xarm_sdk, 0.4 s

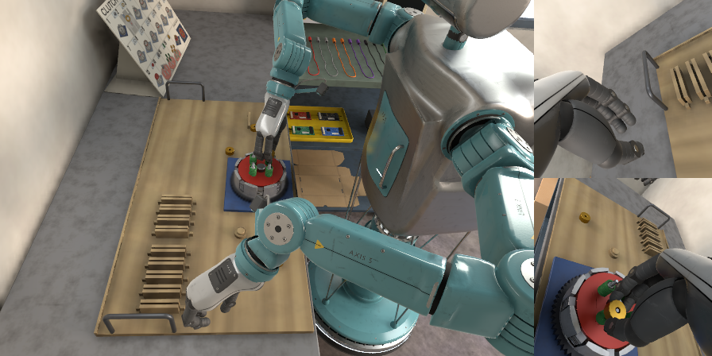R 428 20 961, -3 -3 -100, 52 85 -4, 17, tips 14 31 124, 24 64 125, 6 63 125. L 537 418 970, 0 0 -100, -91 -42 0, 21, tips 15 -29 125, 23 -64 126, 7 -65 126. Base. Camera 508 676 1552, -8 -69 -72, -100 4 8
right.set_servo_cartesian([428.3, 20.2, 960.8, -177.8, -0.3, 148.8])
right.set_gripper_position(150)
right.move_thumb(14.2, 31.2, 123.9)
right.move_index(24.4, 63.6, 125.2)
right.move_middle(6.3, 62.8, 124.6)
left.set_servo_cartesian([536.9, 418.5, 970.4, -180.0, 0.2, -65.3])
left.set_gripper_position(184)
left.move_thumb(15.1, -28.7, 124.8)
left.move_index(23.4, -64.4, 125.8)
left.move_middle(6.9, -64.7, 125.6)
base.move(0.0, 0.0, 0.0)

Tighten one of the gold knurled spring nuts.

right.set_servo_cartesian([429.2, 21.1, 960.8, -178.5, 1.1, 100.7])
right.set_gripper_position(21)
right.move_thumb(16.3, 43.0, 120.7)
right.move_index(22.9, 56.2, 123.3)
right.move_middle(6.3, 58.9, 123.5)
left.set_servo_cartesian([537.3, 418.4, 970.3, -180.0, 0.3, -65.3])
left.set_gripper_position(188)
left.move_thumb(15.1, -28.9, 124.8)
left.move_middle(6.9, -63.9, 125.5)
